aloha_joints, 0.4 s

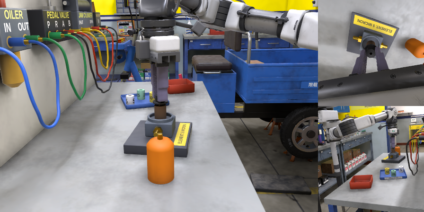R joints 48 97 -77 114 -77 99 -135, 669 73 108, 0 1 -100, -38 92 1, 22. Torso joints 499. Camera 643 675 266, 4 -96 -29, -100 -4 -2
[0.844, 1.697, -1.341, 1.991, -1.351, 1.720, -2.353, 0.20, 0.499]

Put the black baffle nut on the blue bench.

[0.833, 1.665, -1.312, 1.991, -1.372, 1.761, -2.837, 0.08, 0.499]
